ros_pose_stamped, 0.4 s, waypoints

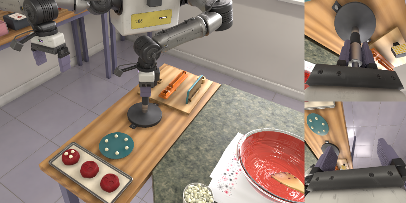R 362 -486 258, 10 -1 -100, -79 -62 -7, 94. L 452 -190 126, 0 -1 -100, -93 38 0, 25. Camera 1171 -523 724, -69 35 -63, 42 91 4
right_pose: {position: {x: 0.3622, y: -0.4857, z: 0.2582}, orientation: {x: -0.898, y: 0.438, z: -0.047, w: 0.016}}
right_gripper: {position: 0.0940}
left_pose: {position: {x: 0.4519, y: -0.1903, z: 0.1257}, orientation: {x: 0.558, y: -0.830, z: 0.002, w: 0.003}}
left_gripper: {position: 0.0246}

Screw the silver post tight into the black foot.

right_pose: {position: {x: 0.3623, y: -0.4859, z: 0.2584}, orientation: {x: -0.897, y: 0.439, z: -0.047, w: 0.015}}
left_pose: {position: {x: 0.4521, y: -0.1906, z: 0.1255}, orientation: {x: 0.472, y: -0.882, z: 0.001, w: 0.003}}
left_gripper: {position: 0.0004}
